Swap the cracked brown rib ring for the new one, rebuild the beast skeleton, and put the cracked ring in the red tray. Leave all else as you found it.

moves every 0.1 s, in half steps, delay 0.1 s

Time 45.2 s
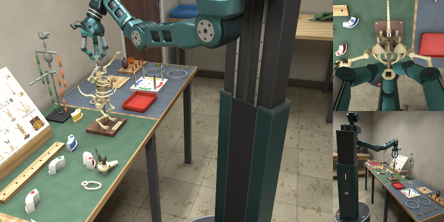C530 R423614567495600499581504559015t500484652i514508652m486508652e478589535

R570534469494532516500
R576558459495530512500
R574566453496526507500
R569574448497522503500
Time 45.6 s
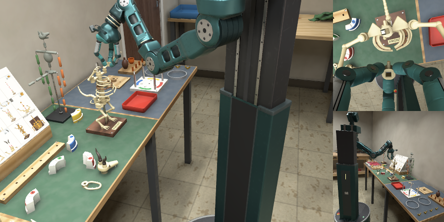C530 R439625558484599499591515539015t500484652i514508652m486508652e491614529

R562576444496518499500
R550580441497514495500
R535582437498512492500
R520588435499510490500
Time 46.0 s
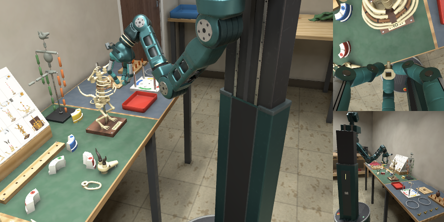C530 R448640547487599498595513530015t500484652i514508652m486508652e501631516

R507590434501510489500
R495590437502508491500
R488592439500506492500
R483594445500506492500
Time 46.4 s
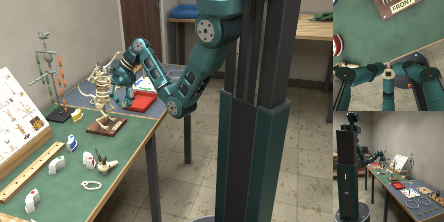C530 R448659534493600499597506524015t500484652i514508652m486508652e507641500

R480596447500506494500
R477598452501504496500
R476598457501504496500
R478594464501504496500
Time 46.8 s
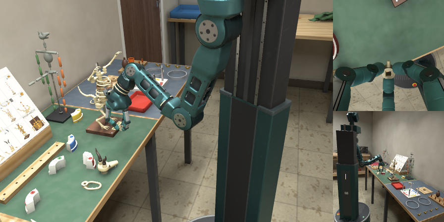C530 R444680524498600500598502520015t500484652i514508652m486508652e512645490

R482586472
R489564482
R494540491500500500500
R498518499
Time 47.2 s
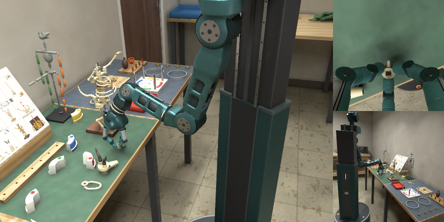C530 R441694519500600500598500519015t500484652i514508652m486508652e513645487

hold
hold
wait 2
R500508500499500498500
R499516498
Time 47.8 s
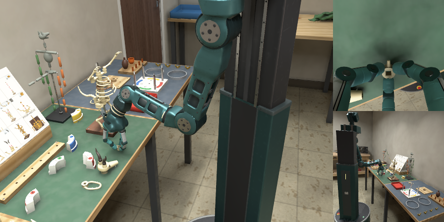C530 R441695519500600500598500519015t500484652i514508652m486508652e513645487

R499518498498500499500
R500518500t500508496i490495495m510494495
Rt500503499i497498499m504498499
R500504500t500499500i501500500m499500500
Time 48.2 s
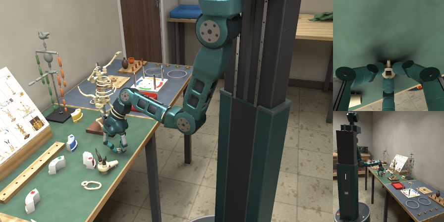C530 R441699519501600499598499519015t500484652i514508652m486508652e513645487

Rt500499500
Rt500498499i501501499m499501499
Rt500498500i502501500m498501500
Rt500494500i505503500m494503500
hold
